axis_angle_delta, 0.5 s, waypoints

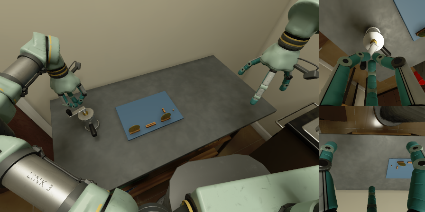R 384 -198 333, -1 0 -100, 22 98 0, 142, tips 0 -82 147, 71 41 147, -71 41 147. L 518 459 198, 0 0 -100, 13 -99 0, 6, tips 0 10 146, 10 -6 147, -10 -6 147. Base. Camera 63 215 697, 61 -13 -78, -17 -99 4

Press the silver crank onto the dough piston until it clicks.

right position: 0.0 0.0 0.0; rotation: 0.97 -0.24 0.06 0.1; thumb: 0.0 0.0 0.0
left position: 0.4 -0.7 -3.9; rotation: -0.86 -0.50 -0.12 0.1; gripper: 0.0; thumb: 0.0 -0.7 -0.1; index: -0.7 0.4 -0.2; middle: 0.8 0.5 -0.2
base: 0.0 0.0 0.0
